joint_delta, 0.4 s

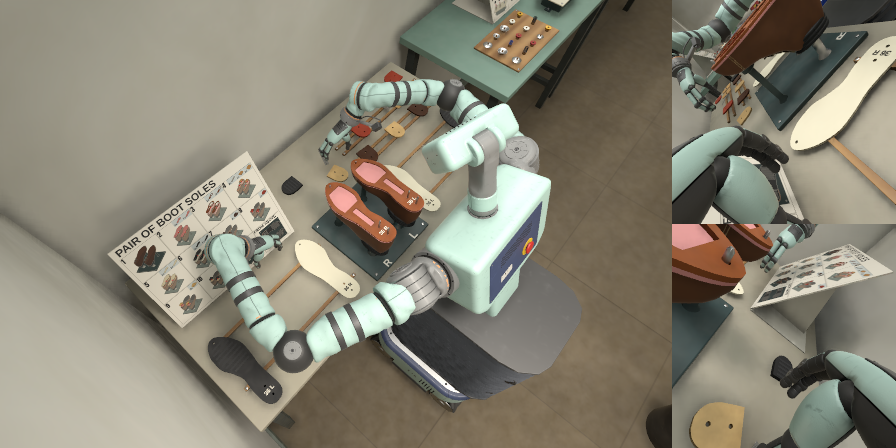R joints 93 45 -52 91 111 -81 15, 588 -5 106, 0 0 -100, 31 95 0, 63, tips 12 1 105, 17 78 105, 4 75 105. L joints 45 85 -15 92 155 -106 -38, 501 376 77, 0 0 -100, 0 100 0, 63, tips 13 -1 105, 18 -77 105, 3 -77 105. Torso joints 99. Base. Camera 32 600 1158, 32 -35 -88, -74 -67 -1

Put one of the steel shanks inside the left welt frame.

R500500500500500500500497t500489499i496512499m502461458 L500500500500500500500501t500501500i500500500m500500500 B500500500
